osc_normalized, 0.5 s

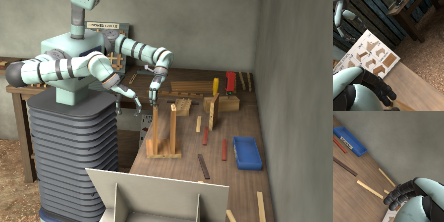R 519 -390 324, 0 0 -100, 97 26 0, 45, tips 13 10 104, 18 68 106, 4 68 105. L 492 -113 252, 1 -7 -100, -18 98 -8, 12, tips 11 -30 102, 17 -54 105, 3 -54 105. Base. Camera 1132 -1480 893, -36 84 -41, 92 40 2

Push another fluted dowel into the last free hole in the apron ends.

[0.008, -0.003, -0.006, 0.000, 0.000, 0.000, -0.10, 0.000, 0.000, 0.000, 0.000, 0.000, 0.000, 0.000, 0.000, 0.000, 0.009, -0.006, 0.060, 0.000, 0.000, 0.000, 0.36, 0.013, 0.050, 0.004, 0.000, -0.012, 0.000, -0.001, -0.010, -0.001, 0.000, 0.000, 0.000]
